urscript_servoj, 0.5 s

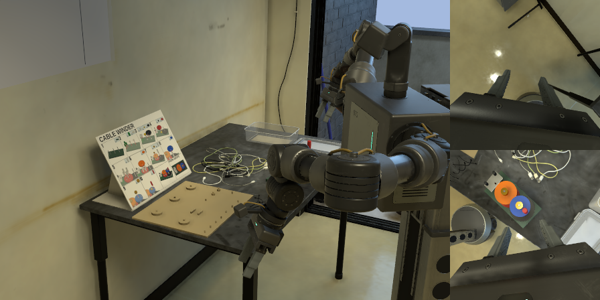R joints 40 131 -114 79 4 55 -112, 8 -797 233, 42 8 -91, 19 -98 0, 60. L joints 104 47 -105 129 -77 -20 -9, 507 291 203, 42 0 -91, 0 -100 0, 60. Torso joints 710. Base. Camera 699 1454 925, -11 -93 -34, -99 12 0
servoj([0.6945, 2.2788, -1.9909, 1.3724, 0.0671, 0.9538, -1.9575]) # right
rq_move(115) # right
servoj([1.8148, 0.8132, -1.8345, 2.2497, -1.3384, -0.3522, -0.1582]) # left
rq_move(117) # left
set_torso([0.710])
set_base([0.000, 0.000, 0.0000])

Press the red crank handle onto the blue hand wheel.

servoj([0.6958, 2.3023, -2.0022, 1.3324, 0.0747, 1.0177, -1.9634]) # right
set_base([0.000, 0.000, -0.0001])
